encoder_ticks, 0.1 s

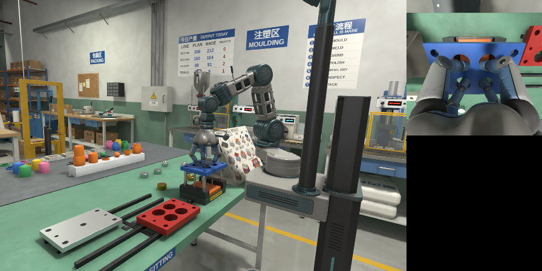R joints 49 -106 11 115 0 53 12, 352 160 939, 0 0 -100, 71 71 0, 33, tips 0 -26 156, 26 0 157, 0 26 156, -26 0 156. Torso joints 579. Base. Camera -150 972 1207, 53 -83 -15, -84 -54 5
2603,839,2172,3362,2050,2656,2188,33,0,-26,156,26,0,157,0,26,156,-26,0,156,579,0,0,2048

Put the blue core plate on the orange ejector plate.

2602,840,2203,3380,2050,2608,2188,18,0,-8,148,-5,-1,139,1,-2,139,3,-1,139,579,0,0,2048
